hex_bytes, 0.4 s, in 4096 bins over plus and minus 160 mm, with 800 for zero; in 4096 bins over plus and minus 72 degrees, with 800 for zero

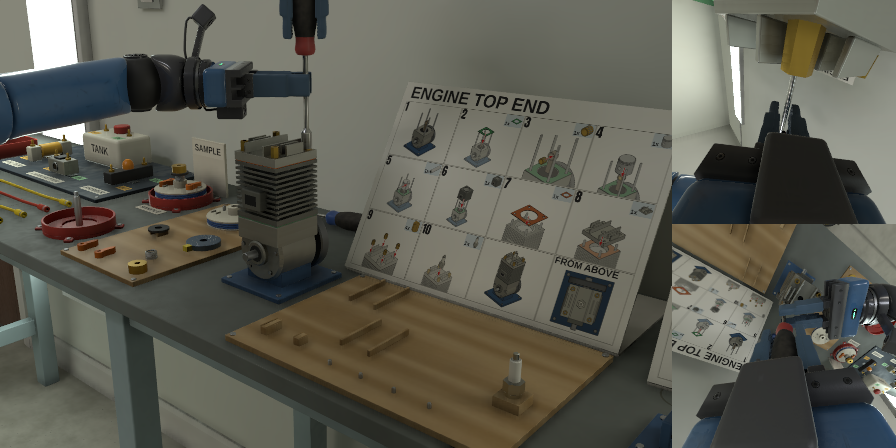R -41 67 1014, 0 100 0, -100 0 2, 33. L -46 139 1013, 100 0 -7, 7 0 100, 16. Base. Camera 415, 0 31 95, 100 0 0

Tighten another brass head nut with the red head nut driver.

8008008008017FE8054F07F7800806800800800FFE800800800
